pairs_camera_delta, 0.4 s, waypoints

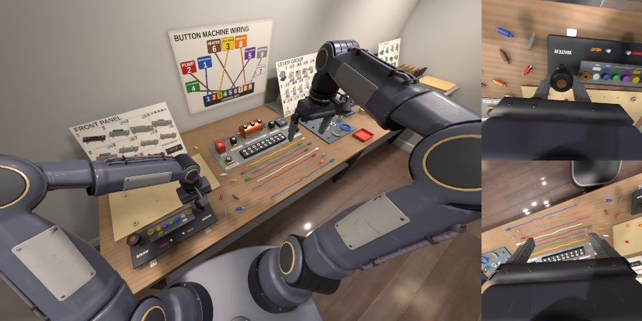R 222 -91 541, 0 66 75, -95 23 -20, 110. L -166 169 650, 0 66 75, -85 40 -35, 41. Base. Camera 704, 0 -66 -75

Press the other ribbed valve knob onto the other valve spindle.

R: position x=+0 y=+0 z=+0 rotation rx=+0.1 ry=+0.0 rz=+0.0 | L: position x=+0 y=+6 z=+7 rotation rx=+0.4 ry=-0.3 rz=-0.4 grip=-10 | base forward=+0 left=+0 turn_left=+0.0
